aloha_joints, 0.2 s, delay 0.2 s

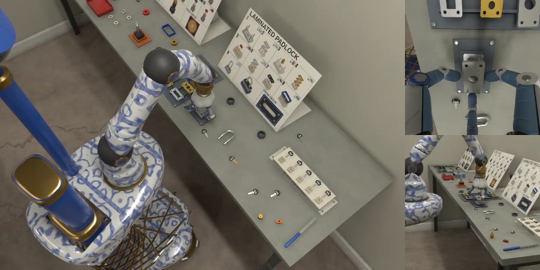R joints 22 31 17 118 -5 31 42, 464 -28 31, 3 10 -100, 71 -70 -5, 50, tips 0 -31 133, 27 16 133, -32 18 137. Torso joints 540. Base. Camera -172 -546 1285, 38 31 -87, 62 -78 0
[0.381, 0.533, 0.296, 2.066, -0.096, 0.549, 0.739, 0.35, 0.000, -0.031, 0.133, 0.027, 0.016, 0.133, -0.032, 0.018, 0.137, 0.540, 0.000, 0.000, 0.000]

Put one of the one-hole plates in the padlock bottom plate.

[0.561, 0.543, 0.419, 2.081, 0.023, 0.533, 0.564, 0.34, 0.000, -0.031, 0.133, 0.027, 0.016, 0.133, -0.028, 0.016, 0.133, 0.540, 0.000, 0.000, 0.000]
